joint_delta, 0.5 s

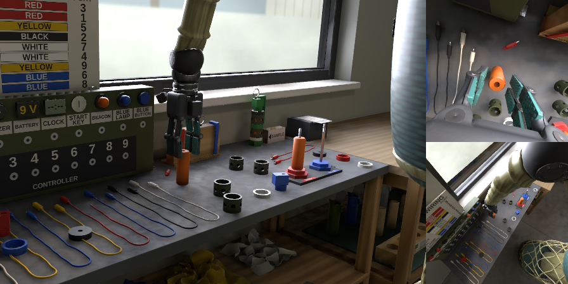R joints 119 -14 -8 99 35 -24 -12, 744 -170 98, 0 0 -100, -21 -98 0, 48. Torso joints 843. Base. Camera 5 784 423, 54 -80 -24, -82 -57 5

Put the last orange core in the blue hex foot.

R481504502491500513500500 B500500500
